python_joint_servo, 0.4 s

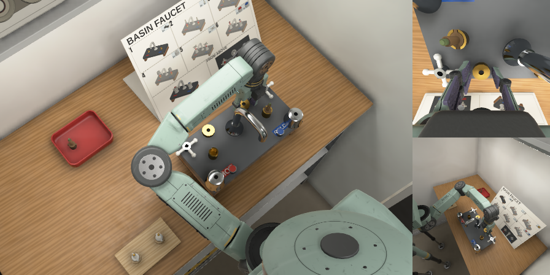R joints -21 106 72 106 70 103 -90, 595 -256 89, 0 0 -100, 0 100 0, 44. Torso joints 579. Base. Camera 222 269 1328, 27 -28 -92, -64 -77 5
arm.servo_j([-0.368, 1.844, 1.251, 1.847, 1.214, 1.792, -1.566])
arm.gripper.move(0.044)
torso.move(0.579)
base.move(0.000, 0.000, 0.000)

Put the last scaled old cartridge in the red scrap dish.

arm.servo_j([-0.362, 1.865, 1.227, 1.820, 1.191, 1.816, -1.543])
